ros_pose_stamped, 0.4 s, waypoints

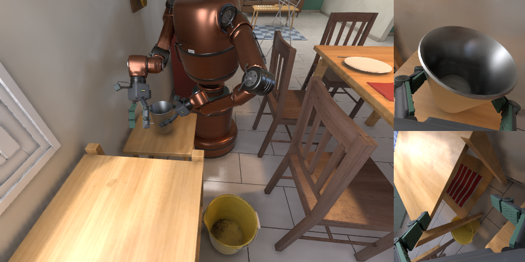R 718 319 768, 42 50 -76, 12 -86 -50, 138. L 506 121 595, 65 -55 -53, -64 -77 0, 118. Camera 899 933 1282, -47 -58 -67, -77 64 -1
right_pose: {position: {x: 0.7179, y: 0.3187, z: 0.7678}, orientation: {x: -0.938, y: -0.002, z: -0.223, w: 0.266}}
right_gripper: {position: 0.1380}
left_pose: {position: {x: 0.5060, y: 0.1206, z: 0.5950}, orientation: {x: 0.822, y: -0.298, z: 0.456, w: 0.168}}
left_gripper: {position: 0.1180}

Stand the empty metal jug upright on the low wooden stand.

right_pose: {position: {x: 0.7179, y: 0.3190, z: 0.7678}, orientation: {x: -0.938, y: -0.002, z: -0.223, w: 0.266}}
left_pose: {position: {x: 0.5063, y: 0.1179, z: 0.5724}, orientation: {x: 0.822, y: -0.298, z: 0.456, w: 0.167}}
left_gripper: {position: 0.1020}
